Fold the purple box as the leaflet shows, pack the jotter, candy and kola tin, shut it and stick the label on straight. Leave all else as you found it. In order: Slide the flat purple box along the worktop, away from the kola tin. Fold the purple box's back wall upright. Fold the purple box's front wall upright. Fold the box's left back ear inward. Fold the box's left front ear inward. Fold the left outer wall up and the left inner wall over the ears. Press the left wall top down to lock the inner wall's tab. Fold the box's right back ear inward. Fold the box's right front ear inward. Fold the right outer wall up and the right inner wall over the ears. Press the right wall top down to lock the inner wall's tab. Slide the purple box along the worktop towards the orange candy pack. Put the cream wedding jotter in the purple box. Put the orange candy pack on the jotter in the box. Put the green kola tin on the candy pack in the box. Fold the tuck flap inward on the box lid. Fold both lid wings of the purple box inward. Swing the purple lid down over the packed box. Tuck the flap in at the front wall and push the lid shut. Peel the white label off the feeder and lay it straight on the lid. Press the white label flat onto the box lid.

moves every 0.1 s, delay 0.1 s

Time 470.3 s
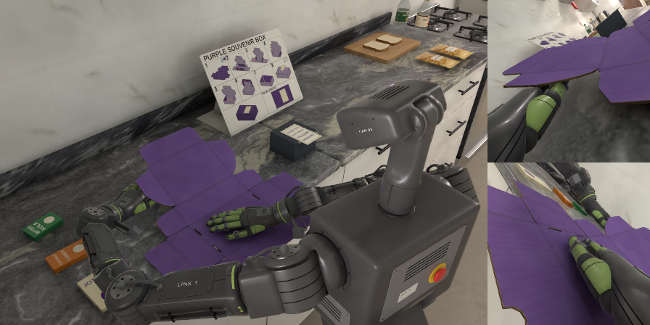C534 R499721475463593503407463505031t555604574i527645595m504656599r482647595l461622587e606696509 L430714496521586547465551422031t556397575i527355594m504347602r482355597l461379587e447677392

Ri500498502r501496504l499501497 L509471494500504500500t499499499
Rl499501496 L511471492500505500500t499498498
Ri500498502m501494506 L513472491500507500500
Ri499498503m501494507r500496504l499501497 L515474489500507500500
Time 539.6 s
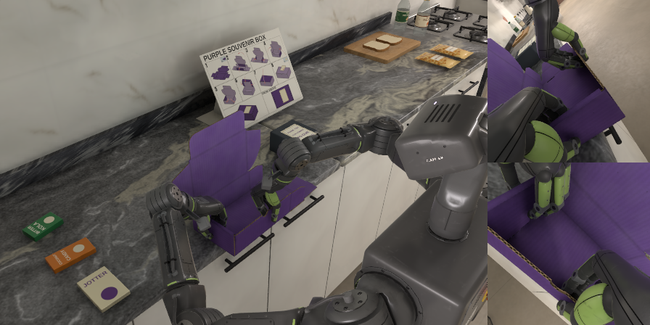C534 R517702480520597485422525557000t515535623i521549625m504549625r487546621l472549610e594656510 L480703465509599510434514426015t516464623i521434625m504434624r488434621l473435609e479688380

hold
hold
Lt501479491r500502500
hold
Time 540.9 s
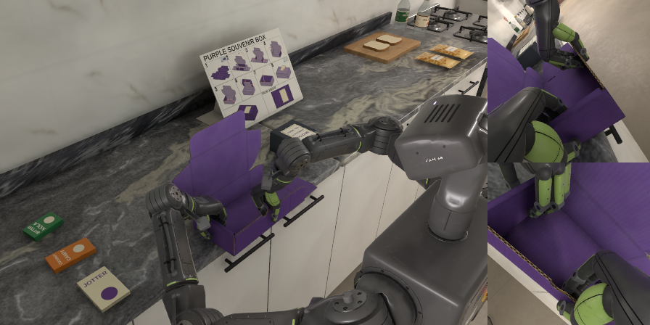C534 R517702480520597485422525557000t515535623i521549625m504549625r487546621l472549610e594656510 L480702465509599510434514426018t515466623i521434625m505433624r488432621l473432609e479688380

Lt499504501m500500501
hold
Lm500499500
L501500499t500501500
L501501499
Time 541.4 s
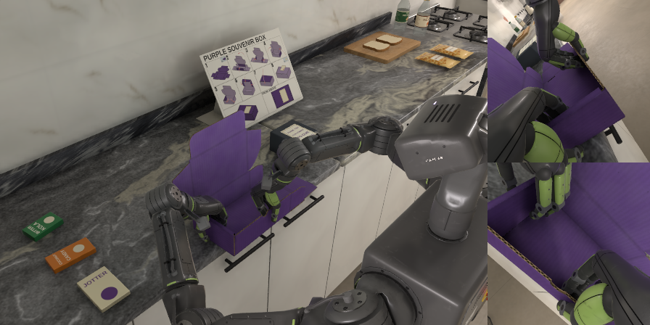C534 R517702480520597485422525557000t515535623i521549625m504549625r487546621l472549610e594656510 L480702465509599510434514426031t515476624i521430625m505430625r488429622l473427609e479688380

L501502499
L500503499
hold
L501500500
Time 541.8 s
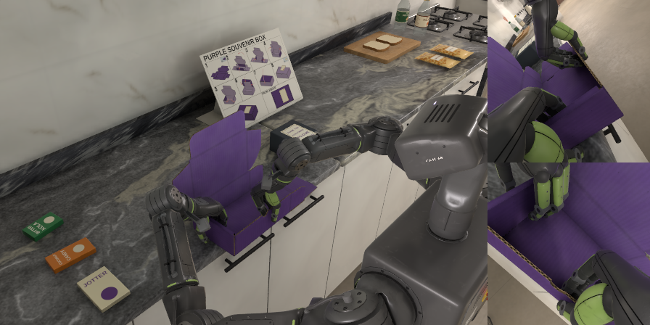C534 R517702480520597485422525557000t515535623i521549625m504549625r487546621l472549610e594656510 L480704464509599510434514426032t515477624i521430625m504429625r488429622l473427609e479688380

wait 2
Lt500496500i500502500m500503500r500504500l499504500
Lt500495500i500503500m500504500r500505500l499505500
Lt500495500m500504500r500505500l500505500
Lt500496500i500503500m499504500r500505500l500505500
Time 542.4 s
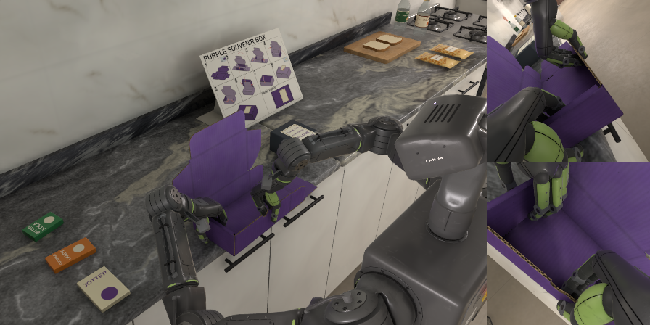C534 R517702480520597485422525557000t515535623i521549625m504549625r487546621l472549610e594656510 L480704464509599510434514426028t515474624i521431625m505432625r488432622l472430609e479688380

Lt500496500i500503500m499504500r500505500l500505500
Lt500496500i500503500m500504500r500503500l500505500
Lt500496500i500503500m500499500r500500499l500505500
Lt500496500i500504500l500505500
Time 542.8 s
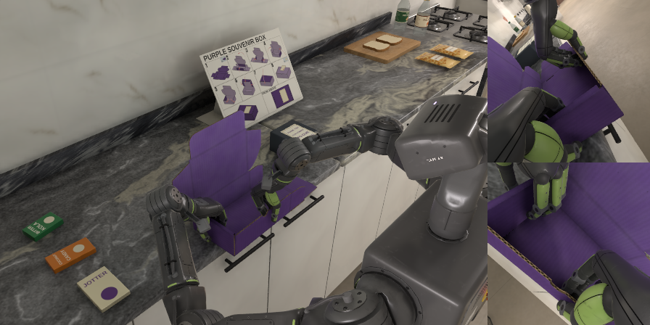C534 R517702480520597485422525557000t515535623i521549625m504549625r487546621l472549610e594656510 L480704465509599510434514426019t515469624i521435625m504435625r488436622l472436609e479688380

Lt500496500i500501500l500499500
Lt500496500i500498500
Lt500498499i499502500m500501500l501501500
Lt501488496i499509498m500504499r500501500l500502500
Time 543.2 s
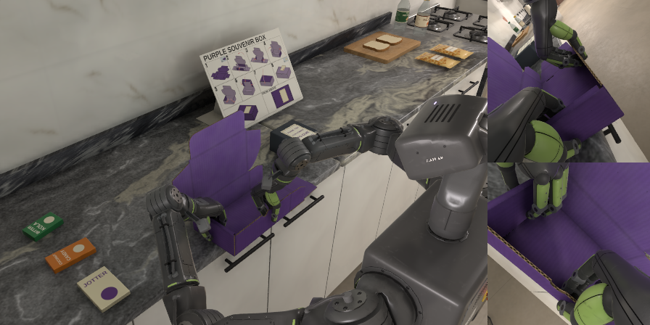C534 R517702480520597485422525557000t515535623i521549625m504549625r487546621l472549610e594656510 L480704465509599510434514426016t515465625i522435625m504434625r488435621l472436609e479688380

Lt502478491i499515496m500507498r500503499
Lt503474488i499517494m501508497l500503499
Lr500503499l500504499
Lt503475489i499516494
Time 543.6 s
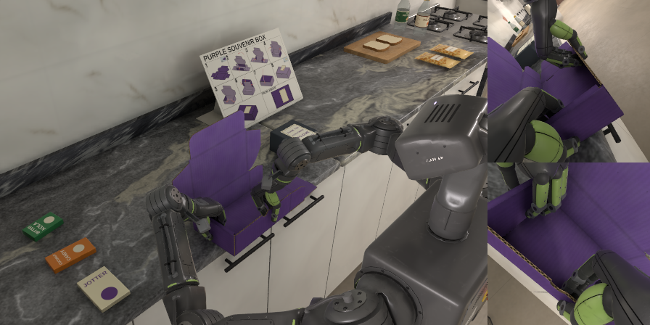C534 R517702480520597485422525557000t515535623i521549625m504549625r487546621l472549610e594656510 L480704464509599510434514426010t515462623i521438625m504437625r487436621l472437609e479688380

Ll501502500
L502497500
L502496500
hold
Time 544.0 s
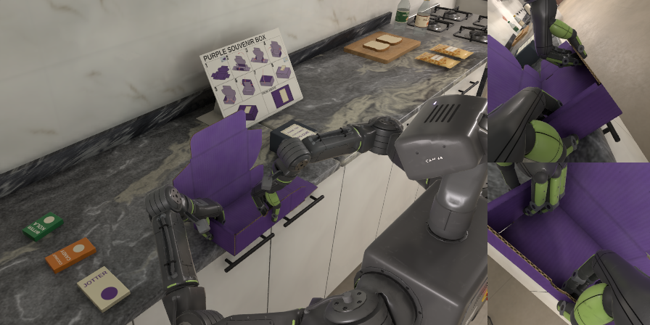C534 R517702480520597485422526557000t515535623i521549625m504548625r487545621l472549610e594656510 L480704464509599510434513426004t515459623i520441624m505439624r487438620l473438609e479688380

L502496501
L502496501
L502496501
L502496500
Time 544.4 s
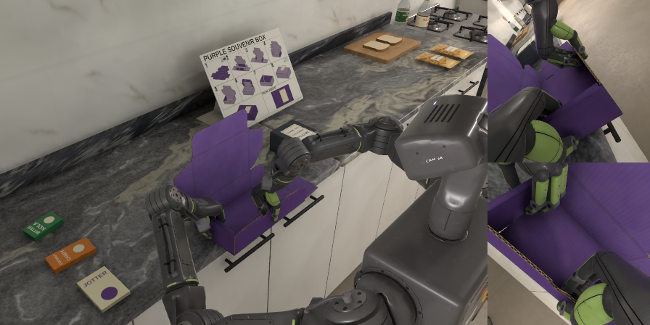C534 R517702480520597485422526557000t515535623i521549625m504548625r487545621l472549610e594656510 L480703464509599510434513426004t515459623i520441624m505439624r487438620l473438609e479688380

L502496500t503479490l499502499
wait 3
L502497501
hold
hold
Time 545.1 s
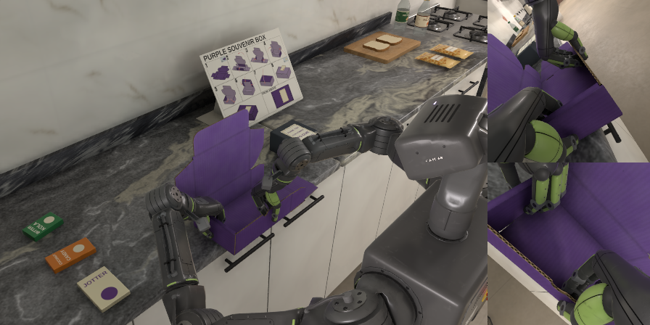C534 R517702480520597485422525557000t515535623i521549625m504548625r487545621l472549610e594656510 L480703464509599510434513426004t515459623i520441624m505439624r487438620l472438609e479688380

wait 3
Rt500512496i499491496m500498499r500499500 L502499500t503483493i501510497
Rt500501500i500499500m500499500r500499500 L502501500t502486495i501508497m499502499
Rt500498500i500502500m500502500r500502500l500502500 L501501500t502489496i500507498r500500501
R501498499t500496500i500507501m500505500r500504500l500505500 Lt501490497i500506498m500501500
R501483500t500491500i500515499m500513500r499516500l499516501 Lt501490497i500505498l499501500
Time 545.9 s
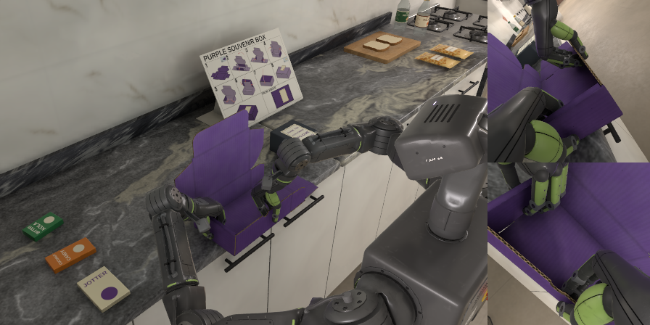C534 R517702480521597485422526557002t515533624i521550626m504549625r487546621l472549609e594656510 L480704464509599510434513426005t515460623i521441625m504439624r487438621l472438609e479688380

R500468500t500477500i501532498m500525501r498529501l500527500 Lt501491497r500501500
R497462498501500501500t500473500i500531498m500527501r499532501l499527501 Li499507498m500503499
R494465494502501502500t500485500i500520499r501522500l500516500 L501499499l500502500
R487473486503503503500t500496500i500508501m500512500r502511499l501511499 Lt500492497r500501500
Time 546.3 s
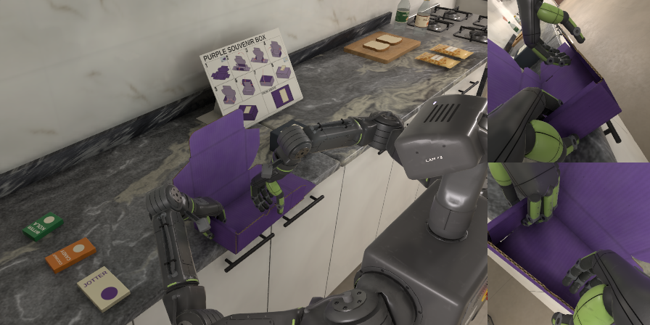C534 R517692480520597485422525557047t515513624i521577625m504572626r486573622l471575611e593651510 L480703465509599510434514426005t515460623i521440625m504439624r487438621l471438609e479688380

R480482478505504505500t500502500m500506499r501505499 L500499500i500507498
R475487474506505507500t500502500l501505499 L497499503
R473490473506505507500i500499500r500501500 L494499505
R473493473505504506500e470492480 L493498507
